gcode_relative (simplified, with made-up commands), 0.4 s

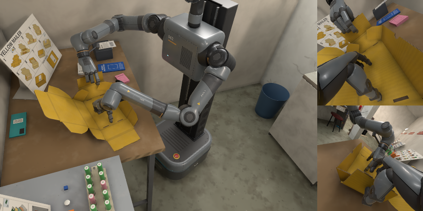R 500 -247 903, 8 10 -99, 25 96 12, 29, tips 18 15 108, 27 78 109, 6 44 75, -13 40 66. L 543 -89 817, 1 -2 -100, -2 100 -2, 59, tips 16 7 123, 28 -94 126, 6 -44 74, -13 -40 65. Base. Camera 909 672 1743, -49 -49 -72, -75 66 5

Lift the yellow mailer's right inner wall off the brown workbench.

T1 G91 G1 X-7.0 Y-51.7 Z-2.0 A3.5 B-0.6 C-1.5 S28.7
T1 M100 (thumb) -1.0 -0.3 0.1
T2 G91 G1 X0.0 Y0.0 Z0.0 A0.0 B0.0 C0.0 S56.2
